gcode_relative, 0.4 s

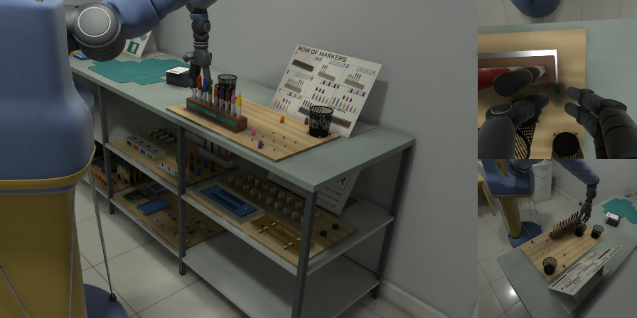R 621 -542 883, -1 0 -100, 87 50 -1, 26, tips 0 -25 177, 15 24 178, -15 24 178. Base. Camera -1261 -479 1462, 90 -11 -43, -11 -99 4

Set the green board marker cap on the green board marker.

G91 G1 X-0.7 Y0.3 Z-15.9 A0.0 B0.0 C0.0 S26.3
